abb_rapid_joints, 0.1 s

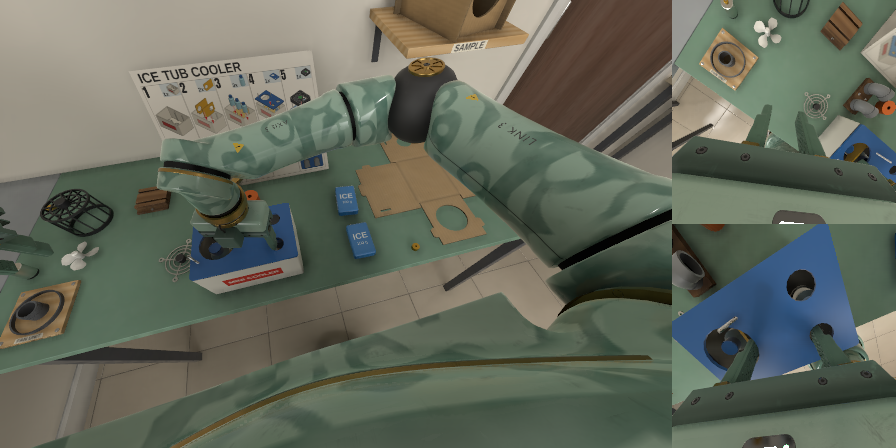R joints 95 -2 -97 93 -127 100 82, 391 87 107, 3 0 -100, -29 -96 -1, 73. L joints 105 86 -89 133 -136 108 36, 399 388 211, 27 12 -95, 41 -91 0, 34. Torso joints 298. Base. Camera 147 -19 518, 50 -15 -85, -28 -96 0
T_ROB_R: MoveAbsJ [95.1,-2.4,-97.4,93.1,-126.7,100.1,82.0], vmax, fine, tool0;
T_ROB_R: g_MoveTo 72.7;
T_ROB_L: MoveAbsJ [104.7,86.3,-88.7,132.9,-135.8,108.0,35.5], vmax, fine, tool0;
T_ROB_L: g_MoveTo 33.9;
Set_torso [298.0];
Set_base [0.0,0.0,0.0];

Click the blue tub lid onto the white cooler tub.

T_ROB_R: MoveAbsJ [95.0,-2.5,-97.6,93.1,-127.0,100.0,82.2], vmax, fine, tool0;
T_ROB_R: g_MoveTo 63.0;
